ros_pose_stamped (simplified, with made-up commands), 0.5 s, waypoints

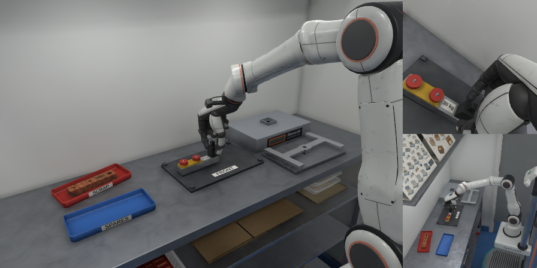R 673 31 76, -2 0 -100, 99 14 -2, 24, tips 21 35 177, 21 99 178, 9 62 104, -14 57 93, -30 54 82. Base. Camera -151 450 531, 83 -38 -40, -43 -90 -3
pose: {position: {x: 0.6727, y: 0.0307, z: 0.0757}, orientation: {x: -0.656, y: -0.755, z: 0.006, w: 0.009}}
gripper: {position: 0.0242}
thumb: {thumb_x: 0.0206, thumb_y: 0.0347, thumb_z: 0.1766}
index: {index_x: 0.0212, index_y: 0.0987, index_z: 0.1782}
middle: {middle_x: 0.0090, middle_y: 0.0617, middle_z: 0.1042}
ring: {ring_x: -0.0139, ring_y: 0.0571, ring_z: 0.0935}
little: {little_x: -0.0301, little_y: 0.0541, little_z: 0.0824}
base: {forward: 0.0000, left: 0.0000, turn_left: 0.000}

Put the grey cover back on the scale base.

pose: {position: {x: 0.6726, y: 0.0309, z: 0.1349}, orientation: {x: -0.656, y: -0.755, z: 0.006, w: 0.009}}
gripper: {position: 0.0243}
thumb: {thumb_x: 0.0208, thumb_y: 0.0346, thumb_z: 0.1766}
index: {index_x: 0.0210, index_y: 0.0980, index_z: 0.1780}
middle: {middle_x: 0.0090, middle_y: 0.0617, middle_z: 0.1056}
ring: {ring_x: -0.0139, ring_y: 0.0572, ring_z: 0.0936}
little: {little_x: -0.0302, little_y: 0.0554, little_z: 0.0848}
base: {forward: -0.0001, left: 0.0000, turn_left: 0.000}
